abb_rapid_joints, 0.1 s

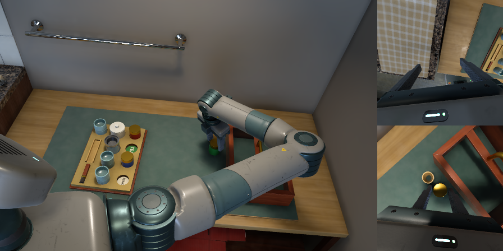R joints 81 81 -93 112 -111 82 -79, 498 -574 65, 10 -24 -97, -92 -38 0, 54. L joints 99 42 -82 90 -83 104 -131, 648 274 280, 0 0 -100, 0 -100 0, 128. Torso joints 683. Base. Camera -227 -185 1015, 64 -24 -73, -27 -96 8
T_ROB_R: MoveAbsJ [81.1,80.7,-92.9,111.7,-110.8,82.2,-78.6], vmax, fine, tool0;
T_ROB_R: g_MoveTo 53.9;
T_ROB_L: MoveAbsJ [98.9,41.7,-81.9,89.7,-83.3,104.0,-130.7], vmax, fine, tool0;
T_ROB_L: g_MoveTo 128.0;
Set_torso [683.2];
Set_base [0.0,0.0,0.0];

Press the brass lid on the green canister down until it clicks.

T_ROB_R: MoveAbsJ [81.7,80.9,-92.4,111.9,-110.3,83.2,-79.0], vmax, fine, tool0;
